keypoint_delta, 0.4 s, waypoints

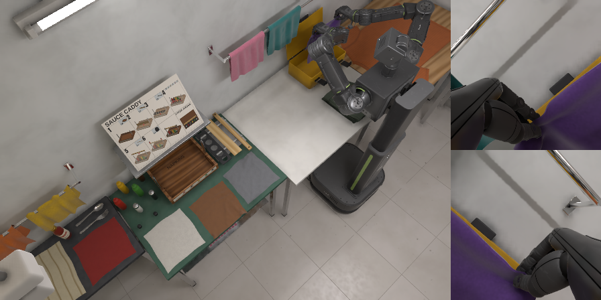R 517 1437 1657, -36 83 43, -53 -56 64, 1, tips 12 29 105, 15 44 106, 4 42 106, -11 39 102, -23 40 92. L 389 1438 1550, -35 83 43, 53 56 -64, 2, tips 14 -28 106, 23 -41 105, 4 -44 106, -11 -39 103, -23 -40 92. Base. Camera 1821, -9 87 48, 99 10 0

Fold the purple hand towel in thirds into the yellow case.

R471516531508505491512512487t503524490i501487495m500494496r500500500l500501500 L471515531508507490512514485t502472488i494511495m500508496r500500500l500500500 B500500500
